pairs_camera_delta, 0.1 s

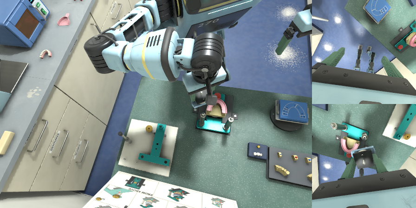R 150 -32 625, 15 40 90, -94 35 0, 49. L 440 -183 583, 15 40 90, -96 28 4, 110. Base. Camera 733, -15 -40 -90

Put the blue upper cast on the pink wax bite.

R: position x=+30 y=-1 z=-15 rotation rx=+3.3 ry=+8.7 rz=+19.4 grip=-9 | L: position x=+0 y=+0 z=+0 rotation rx=+0.0 ry=+0.0 rz=+0.0
